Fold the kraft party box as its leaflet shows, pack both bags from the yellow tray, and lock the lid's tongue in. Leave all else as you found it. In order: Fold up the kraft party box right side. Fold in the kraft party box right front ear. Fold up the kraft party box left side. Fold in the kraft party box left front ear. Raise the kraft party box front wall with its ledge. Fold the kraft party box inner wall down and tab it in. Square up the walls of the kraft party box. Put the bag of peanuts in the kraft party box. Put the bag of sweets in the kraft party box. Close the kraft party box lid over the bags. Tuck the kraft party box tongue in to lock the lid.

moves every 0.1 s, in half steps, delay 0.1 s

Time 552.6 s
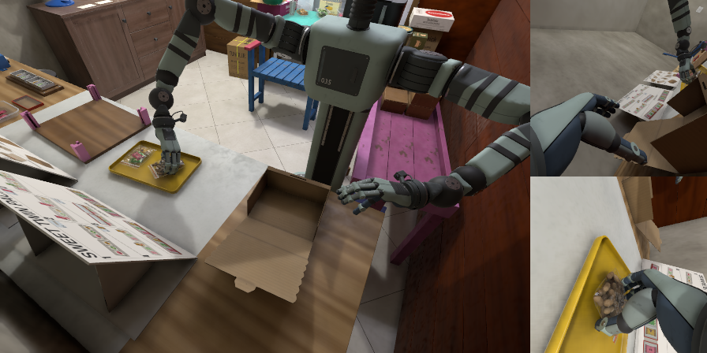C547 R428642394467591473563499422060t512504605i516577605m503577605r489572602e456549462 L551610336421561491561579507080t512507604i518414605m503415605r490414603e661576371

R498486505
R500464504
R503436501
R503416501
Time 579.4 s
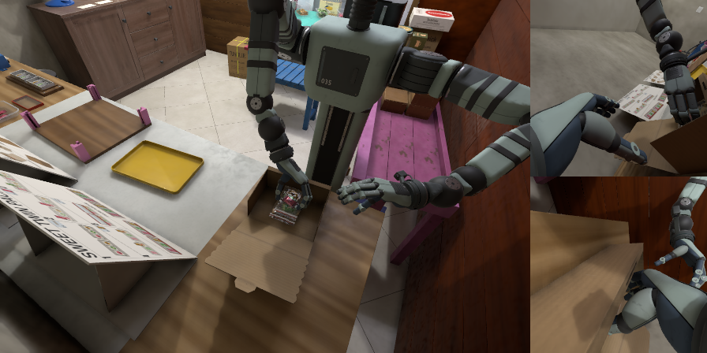C547 R522637357479585451592500461057t513505604i517576605m504574605r490569603e503535423 L551610336421561491561579507080t512507604i518414605m503415605r490414603e661576371

hold
hold
R499500503t500503500i500497500m500499500
Rt500501500i500499500m500499500
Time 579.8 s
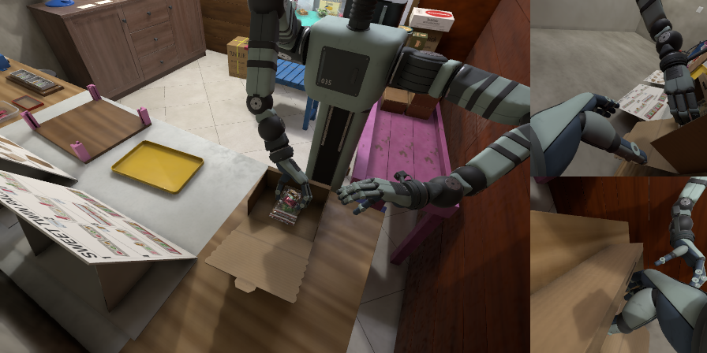C547 R522637357479585451592500461057t513505604i517576605m504574605r490569603e503535423 L551610336421561491561579507080t512507604i518414605m503415605r490414603e661576371

Rt500499500i500501500m500501500
Rr500501500
Rt500499500i500501500m500502500r500502500
Rt500499500i500501500m500502500r500503500
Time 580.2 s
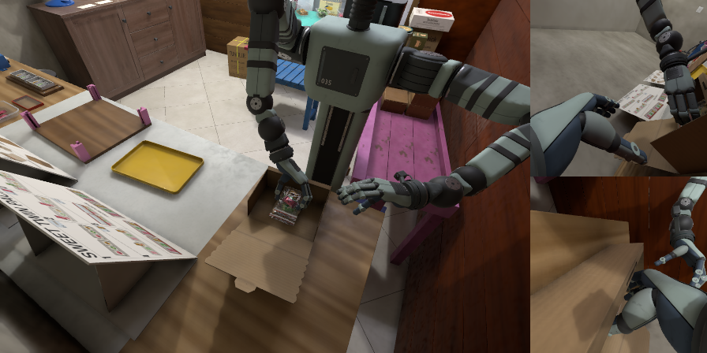C547 R522637357479585451592500461061t513503604i518578605m504575605r490571603e503535423 L551610336421561491561579507080t512507604i518414605m503415605r490414603e661576371

Rt500496500i500504500m500505500r500505500
Rt500491500i500508500m500509500r500510500
Rt500490500m500511500r500512499
Rt500492500i500506500r500510499
Ri500502500m500504500r500508500
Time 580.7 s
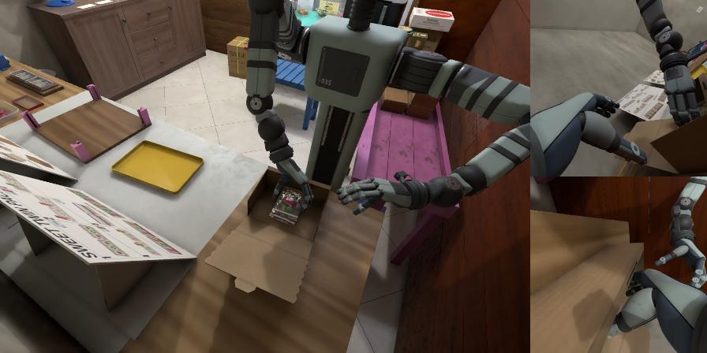C547 R522637357479585451592500461078t513494604i518585605m504585606r490581602e503535423 L551610336421561491561579507080t512507604i518414605m503415605r490414603e661576371

Rr500504500
Rt499500500
hold
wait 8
R499494503
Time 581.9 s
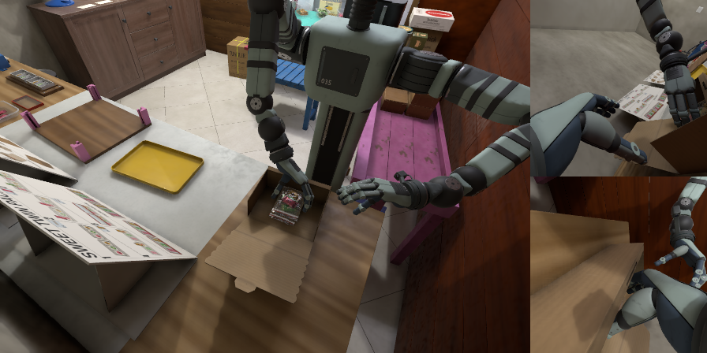C547 R522637357479585451592500461081t512492604i518587605m504587606r490587602e503535423 L551610336421561491561579507080t512507604i518414605m503415605r490414603e661576371

R499482503
R499466503
R499452503
R501438502
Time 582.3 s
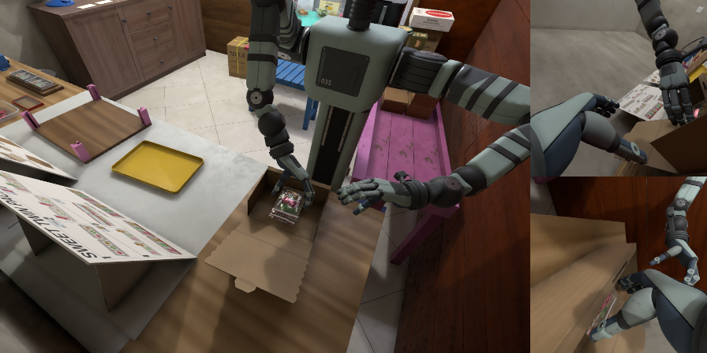C547 R522630357479585451592500461081t512492604i518587605m504587606r490587602e504531426 L551610336421561491561579507080t512507604i518414605m503415605r490414603e661576371

R501428502
R500434504
R500462504
R499488503
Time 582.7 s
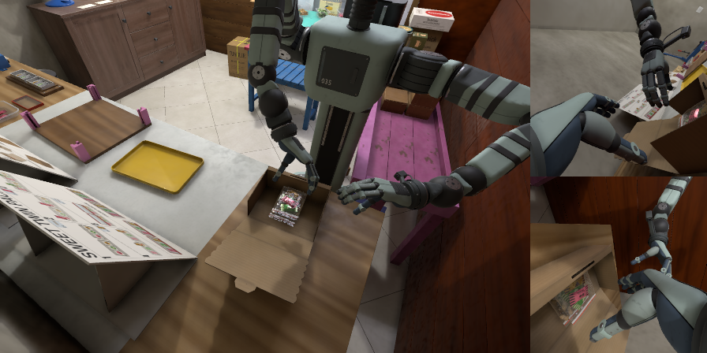C547 R522618357479585451592500461081t512492604i518587605m504587606r490587602e506524432 L552610336421561491561579507080t512507604i518414605m503415605r490414603e661576371

hold
hold
hold
R500494518494494488500t500501500r500499500 L482496482499498498500
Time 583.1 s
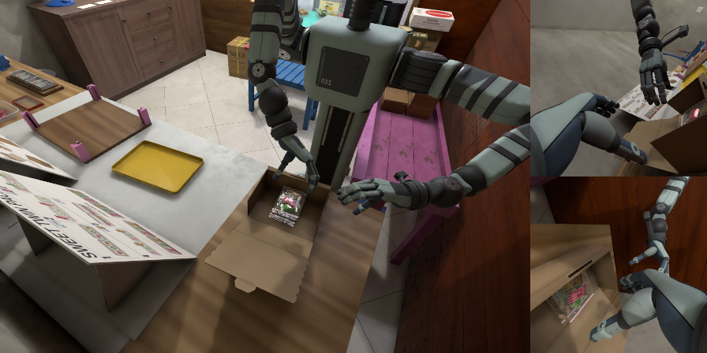C547 R522618357479585451592500461081t512492604i518587605m504587606r490587602e506523433 L551610336421561491561579507080t512507604i518414605m503415605r490414603e661576371

R500490531486486478500t500505500i500496500m500497499r500496500 L466492459499496498500t500504499i500497499m500496500r500496500e462498470
R497490533484484472500t500504500m500496499r500495500 L455492451501496497500e455500465
R497490533484482472500i500496500m500495500 L458494452501494497500
R502490535484482472500t500506501i500497501m500498501 L462492452499494498500
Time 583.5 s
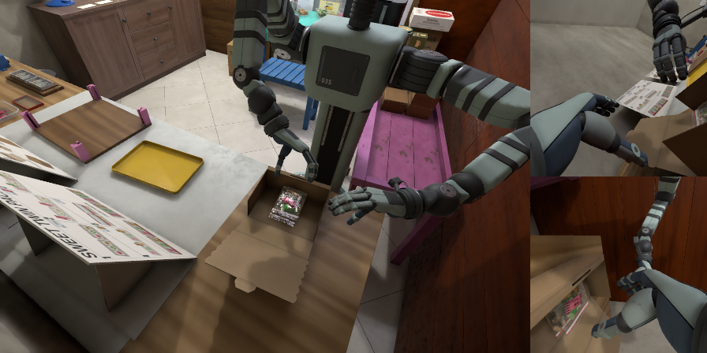C547 R523616362498582442594482470074t513497604i518583605m504584605r490583602e495525435 L544609327423563489562578509080t512510603i518412604m503411605r490411603e654575366

R505490536484484472500t500501500i500499500m500498500 L464490451499496498500
R502490535485484472500t500499500 L463494454499496498500
R499490534485482472500 L463502454499494498500
R499492532484482472500t500498500 L467516454498494501500
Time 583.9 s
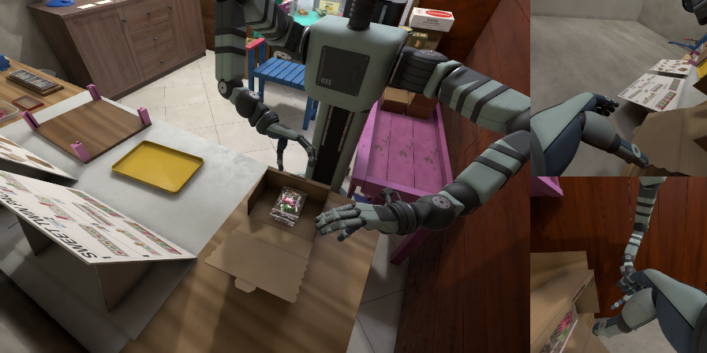C547 R524613369523572435590459486071t513498605i518581605m504581605r490582602e481533438 L536608316424563487563577511080t512510603i518411604m503411605r490410603e644575360

R501492533484484472500 L473528456500494504500
R503492532484484472500 L477534455498494505500
R502496530485484474500 L477534455498494505500
R501520524488486481500e466572499 L476534454498492505500
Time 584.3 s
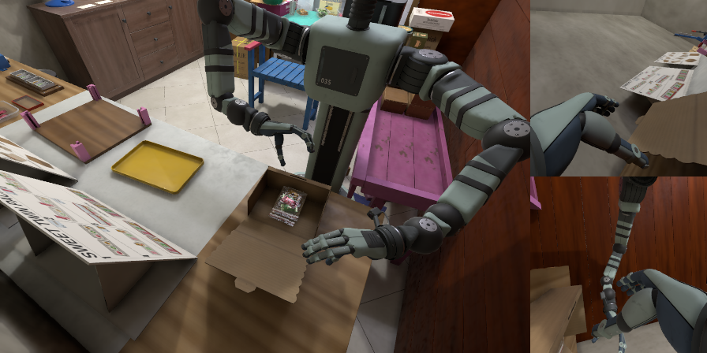C547 R525611376545557431580440503072t513497605i518581605m504581605r490582602e470545440 L530615305423561483560579513080t512510603i518411604m503411605r490410603e633580357

R500540518493490486500e468578503 L475534459498494505500
R501534511496496493500e479558502 L476532474497496508500
R500518504 L475532490497498508500
R502510504 L475528499497498508500
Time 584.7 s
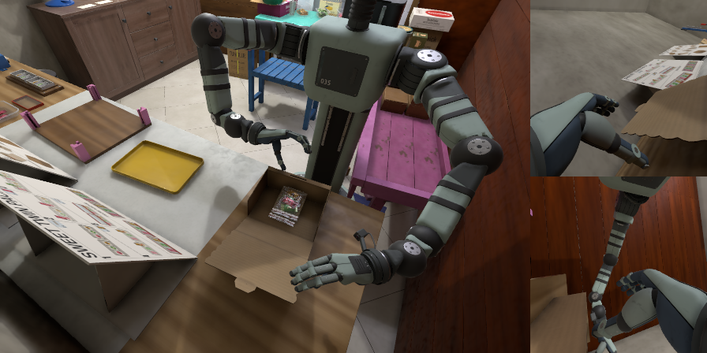C547 R525617378553549431574434511072t513497605i518581605m504581605r490582602e464558440 L524622297420557480555582514080t512510603i518411604m503411605r490410603e621590356

R502510504 L473520500
R501508502 L470510499499500503500
R500510500 L468502499
R500512500 L467500497
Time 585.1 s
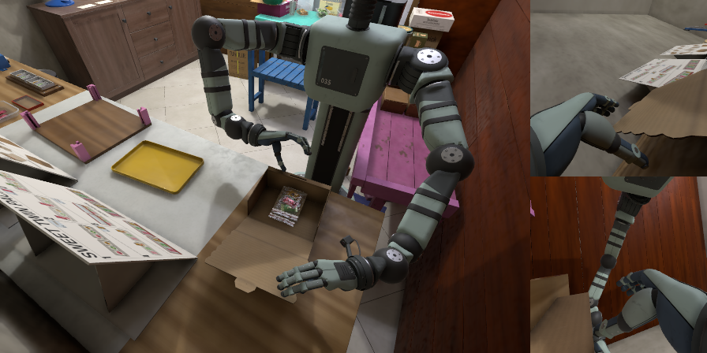C547 R525619379553549431575434511070t510499605i518581605m504581605r490582602e464560440 L518626296419554479553584514080t512510603i518411604m503411605r490410603e611598357

R502514499t504497499 L470494499
Rt506495499 L480480506499506503500
Rt508493499 L489466514499510503500
Rt509491499 L498454521
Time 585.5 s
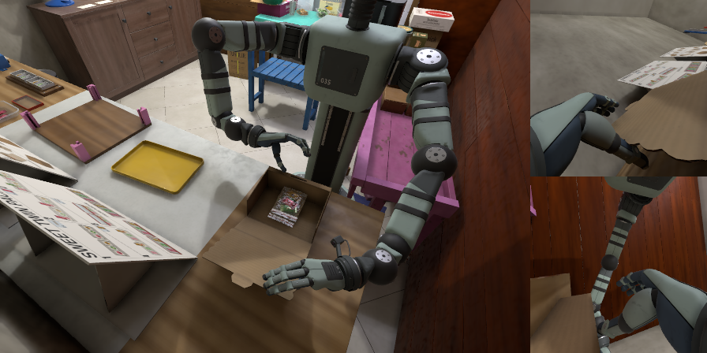C547 R525620378553549430575435511066t507503604i518581605m504581605r490582602e464561439 L512623297417553483552585511080t512511603i518411604m503411605r490410603e604598358

Rt510490499 L502446526498498501500
Rt511489499 L507446530499496503500t501500500e554454486
Rt512489499 L510444533
Rt513489499 L515444537500512504500
